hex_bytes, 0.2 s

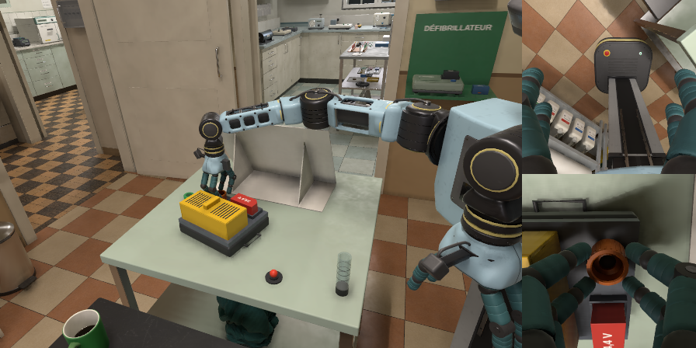R -160 548 920, 0 100 1, 61 -1 79, 29, tips 19 -23 130, 19 22 130, -19 21 131, -19 -22 131. L 248 384 308, 0 100 0, -39 0 92, 112, tips 19 66 131, 19 -66 131, -19 -66 131, -19 66 131. Base. Camera 632, -2 47 88, 100 5 0

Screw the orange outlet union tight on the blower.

7897EC65A8017FB729BD88008008008008008008008008008007F4801800800800800800800000800800800800800800800800800800800800800800800
